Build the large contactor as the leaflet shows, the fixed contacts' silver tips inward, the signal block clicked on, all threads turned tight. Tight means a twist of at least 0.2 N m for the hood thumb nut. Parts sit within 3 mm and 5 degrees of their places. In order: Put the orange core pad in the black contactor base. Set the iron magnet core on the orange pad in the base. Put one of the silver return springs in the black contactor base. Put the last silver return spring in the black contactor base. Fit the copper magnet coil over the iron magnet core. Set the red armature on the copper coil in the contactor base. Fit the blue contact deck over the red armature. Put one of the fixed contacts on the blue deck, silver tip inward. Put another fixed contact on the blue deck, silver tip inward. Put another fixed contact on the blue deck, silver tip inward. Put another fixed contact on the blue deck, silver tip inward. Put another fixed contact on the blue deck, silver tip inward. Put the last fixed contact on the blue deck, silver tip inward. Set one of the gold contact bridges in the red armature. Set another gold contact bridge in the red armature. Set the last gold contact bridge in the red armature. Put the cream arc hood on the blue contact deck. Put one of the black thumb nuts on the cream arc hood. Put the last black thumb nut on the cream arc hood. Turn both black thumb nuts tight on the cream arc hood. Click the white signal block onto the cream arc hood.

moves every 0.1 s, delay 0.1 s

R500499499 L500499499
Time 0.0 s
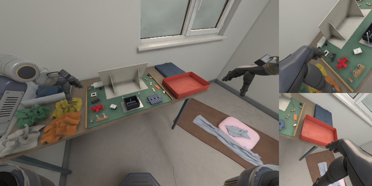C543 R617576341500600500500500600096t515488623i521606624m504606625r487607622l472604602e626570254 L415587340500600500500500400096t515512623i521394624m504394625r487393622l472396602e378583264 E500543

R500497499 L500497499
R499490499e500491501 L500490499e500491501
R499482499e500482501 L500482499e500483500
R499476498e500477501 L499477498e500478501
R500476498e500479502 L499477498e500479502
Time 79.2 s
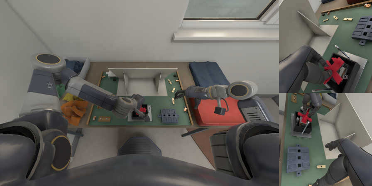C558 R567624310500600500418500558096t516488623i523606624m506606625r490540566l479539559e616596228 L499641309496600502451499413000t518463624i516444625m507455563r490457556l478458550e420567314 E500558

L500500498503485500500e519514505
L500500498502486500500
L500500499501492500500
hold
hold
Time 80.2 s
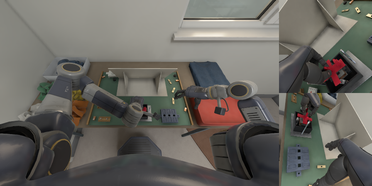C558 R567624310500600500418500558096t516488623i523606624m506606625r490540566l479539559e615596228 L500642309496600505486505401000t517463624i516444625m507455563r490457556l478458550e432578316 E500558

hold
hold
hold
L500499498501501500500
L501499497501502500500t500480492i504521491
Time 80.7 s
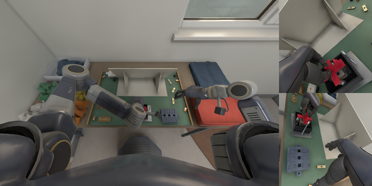C558 R567624310500600500418500558096t516488623i523606624m506606625r490540566l479539559e616596228 L500642309495600506490506401000t517463624i516444625m507455563r490457556l478458550e433578316 E500558

L501500497500502500500
L500501499
L498502500
L497502500
L498502500
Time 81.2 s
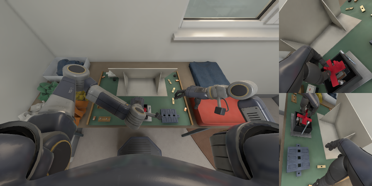C558 R567624310500600500418500558096t516488623i523606624m506606625r490540566l479539559e616596228 L500643308495600506489506401000t514462624i516444625m507455563r490457556l478458550e433578316 E500558

L499503500
L499504499
L499499499
hold
hold
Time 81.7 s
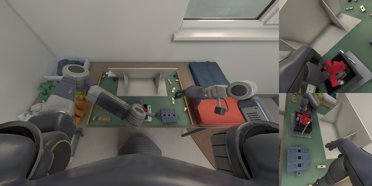C558 R567624310500600500418500558096t516488623i523606624m506606625r490540566l479539559e616596229 L500643309495600506489506401000t514462624i516444625m507455563r490457556l478458550e432579316 E500558

hold
Lt504480492
hold
hold
hold
L499499499
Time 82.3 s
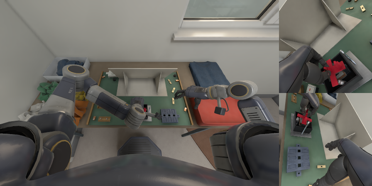C558 R567624310500600500418500558096t516488623i523606624m506606625r490540566l479539559e616596229 L500643309495600506489506401000t514462624i516444625m507455563r490457556l478458550e432579316 E500558

L499498499
L499498499500498499500
L499498500500495499500
L499499500500494499500
L500499499500494499500
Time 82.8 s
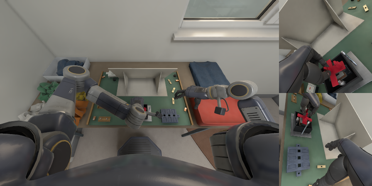C558 R567624310500600500418500558096t516488623i523606624m506606625r490540566l479539559e616596228 L500642309496600506494506400000t515462624i516444625m507455563r490457556l478458550e433580315 E500558

L500499499500494500500
L500500499500494500500
L499500499501494499500
L499499499501495499500
L500500499
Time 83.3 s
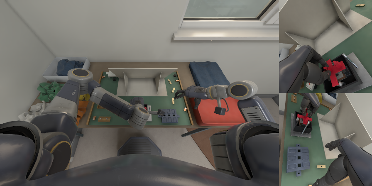C558 R567624310500600500418500558096t516488623i523606624m506606625r490540566l479539559e615596228 L500642309496600506506506400000t515462624i516444625m507455563r490457556l478458550e435584315 E500558

L499502499500499500500
L499502499
L499502499t505480492
L499502499
L499502499
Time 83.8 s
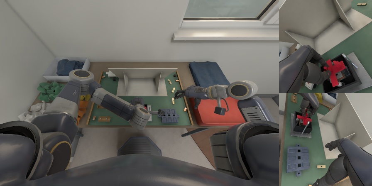C558 R567624310500600500418500558096t516488623i523606624m506606625r490540566l479539559e615596229 L500644309496600506506506400000t515463624i516444625m507455563r490457556l478458550e436584314 E500558

L499502499
L499502499
L499502499
L499502499e500498501
Le501497501
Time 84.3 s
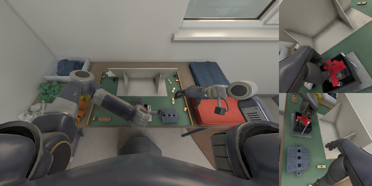C558 R567624310500600500418500558096t516488623i523606624m506606625r490540566l479539559e616596229 L500645309496600506506506400000t516463624i516444625m507455563r490457556l478458550e436585314 E500558

L500501499
hold
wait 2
Lt502490497i502511496
Lt500499500i500501500
Lt500502500i500499500
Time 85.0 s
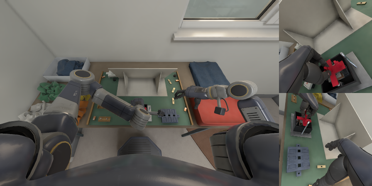C558 R567624310500600500418500558096t516488623i523606624m506606625r490540566l479539559e615596229 L500646309496600506506506400000t515463624i516443626m507455563r490457556l478458550e436584315 E500558

Lt500503500i499497500
Lt500503500i499496500
Lt500504500i499495500m500500502r500501502l500501501
Lm500501505r500503503l501502505
Lm500501504r500502506l500501504
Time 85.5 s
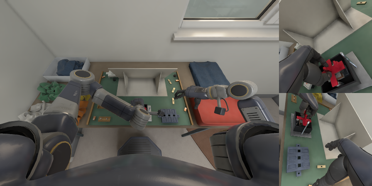C558 R567624310500600500418500558096t516488623i523606624m506606625r490540566l479539559e615596228 L500646309496600506506506400006t515468624i515438626m507456565r490458557l478459552e436585314 E500558

Lm500501507r500501504l501502504
Lt500501500l500501504
R495499497500503500500 L499492499m500500505r500500502l501501504
R488500493500509500500 L499477499r500500502l500500504
R481505489500515500500 L498467502500505500500m500500502r500500502l501500502e491482505
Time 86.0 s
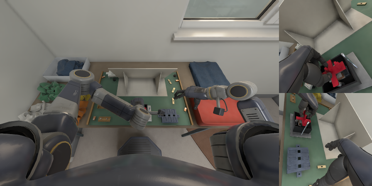C558 R564624308499600500422500563096t516488623i523606624m506606625r490540566l479539559e614597227 L500641309496600506506506400008t515469624i515436626m507457573r490460563l479461558e436583315 E500558

R476512488500522499500e493503482 L496466507500513499500r500500502e478471505
R476521489500526499500e510474484 L490466509499520499500r500500502e460465499
R482528491501527500500e516465490 L481465507498525499500r500500502e441461487
R487533492500527501500e507485497 L474466503498527499500r500500502e428456474
R491535495500526501500e498506502 L465474497498528500500e421454455
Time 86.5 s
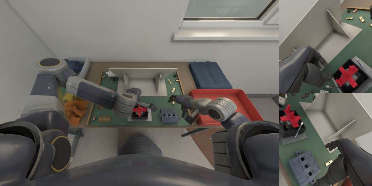C558 R554637303500600500459500591096t516488623i523606624m506606625r490540566l479539559e617590220 L493622313499600504468504405008t515470624i515436626m507457574r490460565l479461559e411563310 E500558

R494535497501526500500e493517505 L459482492498529500500e421458435
R497528498501522499500e492518506 L460490488498526500500e433465426
R499520498500516499500e492516505 L464496485498523499500e451472426
R500517499500513500500e493514505 L466499485498522500500e465479428
R500514500500509500500e496510505 L470501485499520500500e477485436
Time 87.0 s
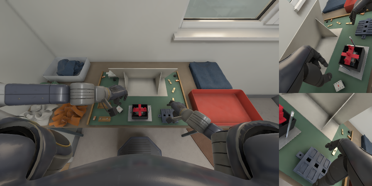C558 R553651303499600500495500600096t516488623i523606624m506606625r490540566l479539559e613598223 L473617306500600501428500431008t515470624i515436626m507457574r490460566l479461559e379545273 E500558

R500511500500505499500e498505505 L473503486499518500500e487487448
R501507499e500502503 L479506488499515500500e491497463
R501503499500501500500e500500501 L487508490500511500500e494509476
L494506493500507500500e496511488
hold
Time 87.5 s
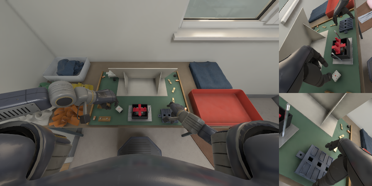C558 R553655303500600500501500600096t516488623i523606624m506606625r490540566l479539559e613600224 L463620301500600500413500450008t515470624i515436626m507457574r490460566l479461559e374545254 E500558

hold
hold
hold
L500500498
R501500499 L501500498
hold
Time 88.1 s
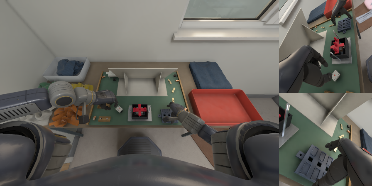C558 R553655303500600500500500600096t516488623i523606624m506606625r490540566l479539559e613599224 L463620301500600500413500450008t515470624i515436626m507457574r490460566l479461559e374545254 E500558

hold
hold
R500505499e502498502
R500510499e503497505
R500512500e503498506
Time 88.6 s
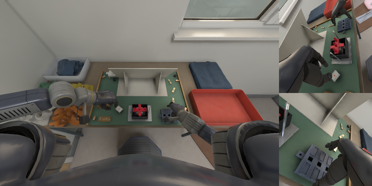C558 R553657303500600500500500600096t516488623i523606624m506606625r490540566l479539559e613599225 L463621301500600500413500450008t515470624i515436626m507457574r490460566l479461559e374545255 E500558

R501512500e503498506
R500511499e503499506
R500510499e503499507
R500507499e504497507
R500504499t499509501i500496501m500496500e504496506
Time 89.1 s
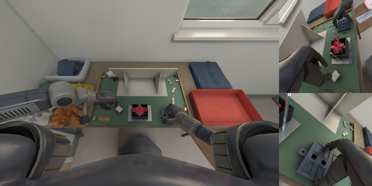C558 R553663303500600500500500600096t516488623i523606624m506606625r490540566l479539559e615598229 L463620301500600500413500450008t515470624i515436626m507457574r490460566l479461559e374545255 E500558

R500502499t499510502i500495502m500495500e502498504
Rt500509501i500499500e501500501
Rt500502501i500502500m500495500
Rt500503501i500497501m500499500
Rt500514502i500490503m500494501r500501498l500500499
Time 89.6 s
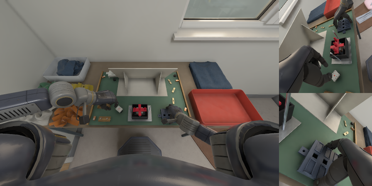C558 R553664303500600500500500600096t515493624i524607624m506602625r490540566l479539559e616597230 L463620301500600500413500450008t515470624i515436626m507457574r490460566l479461559e374545255 E500558

Rt501527502i499484504m500490501r500500497l501500497
Rt501536501i499482504m500486500
Rr500500497 L498500499500501500500t500502500i500498500
R500496500r500500497l501500498e503497507 L489500499500503500500
R500489502l501500498e507492513 L477501499500505500500
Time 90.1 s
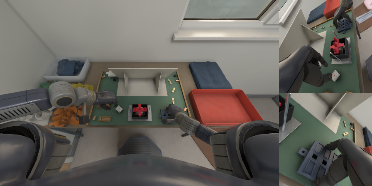C558 R553663303499600501501499600093t514494624i524603625m506600626r490540563l479539556e616597231 L462621301500600500413500452009t515470624i515436626m507457574r490460566l479461559e374546252 E500558

R499478505t502535501i499484503r500500497l500500498e512485523 L464502498500509501500
R497468507l500500498e514480532 L454503497500512500500
R492458509e510486533 L449508497500514500500
R486452510t503534501i499488503r500501497l500501498e502498533 L448516497500515500500
R477453509e493511541 L452528497500515500500
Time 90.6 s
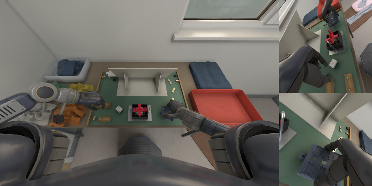C558 R551647308500600500501500600091t514494624i524601626m506600626r490540559l479539553e621590246 L439624300500600500405500470011t515472624i515435626m507457574r490460566l479461559e374557231 E500558

R469458508e482522553 L458538498500515501500
R462467506e469529563 L469546499500515501500
R457475504i498487502m500486500r500501499l500501499e457529568 L479550499500514501500
R452483501e446525567 L488546498500512501500
R448490499e439519560 L494537498500510501500
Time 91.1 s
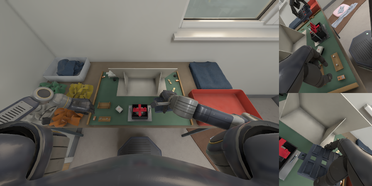C558 R531628311499600500500500600089t514496625i524598627m505602625r490541557l478541552e602604280 L421647299501600500400501496011t515472624i515435626m507457574r490460566l479461559e374572234 E500558

R446495496t503527500i500495500m502479500r500502499e437513549 L498526498501507501500
R447500494t501522498m501482500l500501500e438508537 L500516499
R455504493t501523491i500483494m500479496e449505524 L500507499500501500500
R465507492t498500499i501508497m500498500r500498507l501498506e463501516
R482505495t499498501i501519496m500495501r500497510l501497509
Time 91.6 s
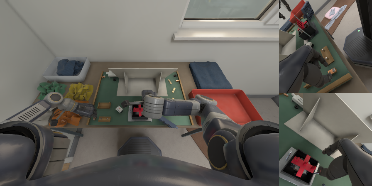C558 R504628309500600499501501600025t516536622i522574628m506577624r490543556l478542551e572608298 L421658299500600500400500505011t515472624i515435626m507457574r490460566l479461559e375576237 E500558

R496501499501499501500i501517499m500498502
Rt500499501i501502498m500495500
Rt500503500i500498499m500494499
Ri500497500m500494500
Ri500494500
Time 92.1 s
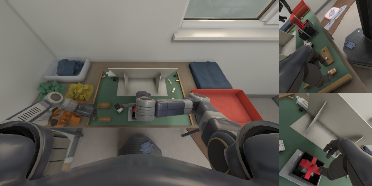C558 R501628308500600500500500600036t515531624i524590625m506573625r490540566l479539560e571608299 L421658299500600500400500505011t515472624i515435626m507457574r490460566l479461559e375576237 E500558

Ri500494500m500496500
Rt500501500i500495500m500495500
Ri500495500m500495500
Rt500502500i500495500m500495500
Rt500497500i500495500m500495500
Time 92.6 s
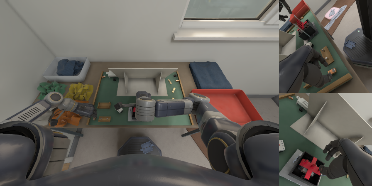C558 R501628308500600500500500600026t515533624i524582625m506565625r490540566l479539560e571608299 L421658299500600500400500505011t515472624i515435626m507457574r490460566l479461559e375576237 E500558

Ri500495500m500495500
Ri500495500m500495500
Rt500498500i500495500m500495500
Rt500498500i500495500m500495500
Ri500495500m500495500
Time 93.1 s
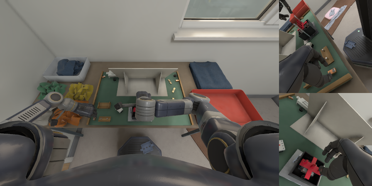C558 R501628308500600500500500600022t515529624i524574625m506558626r490540566l479539560e571608299 L421658299500600500400500505011t515472624i515435626m507457574r490460566l479461559e375576237 E500558

Ri500495500m500495500
Ri500495500m500495500
Ri500495500
Ri500495500
Ri500495500
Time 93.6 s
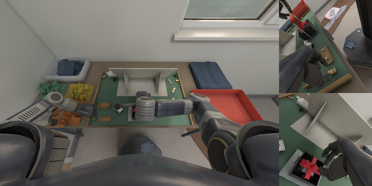C558 R501628308500600500500500600016t515528624i524567625m506551626r490540566l479539560e571608299 L421658299500600500400500505011t515472624i515435626m507457574r490460566l479461559e375576237 E500558

Ri500495500
Ri500495500
Ri500495500
Ri500495500
Ri500495500
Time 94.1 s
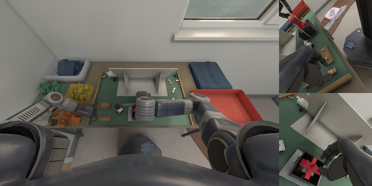C558 R501628308500600500500500600012t515528624i524559626m506551626r490540566l479539560e571608299 L421658299500600500400500505011t515472624i515435626m507457574r490460566l479461559e375576237 E500558

Ri500495500
Ri500494500
Rt500505499i500497499m500498499
Rt501516496i498494497m500493496r500500498l500500498
Rt500505500i500498500m501500500r500500501l500500499
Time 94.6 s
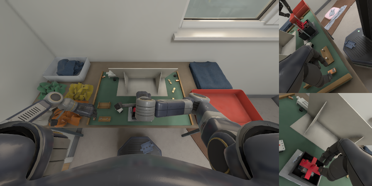C558 R501628308500600500500500600005t515530624i524552625m506550625r490540566l479539560e571608299 L421658299500600500400500505011t515472624i515435626m507457574r490460566l479461559e375576237 E500558

Rt500502501m500502501r500500501
Rt499499502l500500501 B499500500
Rt500503501 B494500500
Rt500505500 B483500500
Rt500505500 B471500500
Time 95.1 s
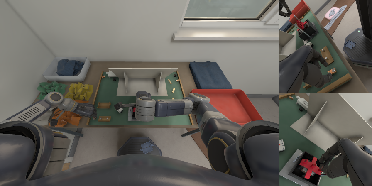C559 R501629308500600500500500600000t515537624i524550626m506550625r490540566l478539560e571607296 L421658298500600499400500505011t515472624i515435626m507457574r490460566l479461559e375576234 E500558

Rt500505500 B460500499
Rt501508497i499496498m500496498r500500499l501500499 B451500499
Rt502518492i497491496m499491495r500500497l501500497 B444500500
Rt502519492i497490496 B439500500
Rt501511496i498495498m500495497r500500497 B437500499
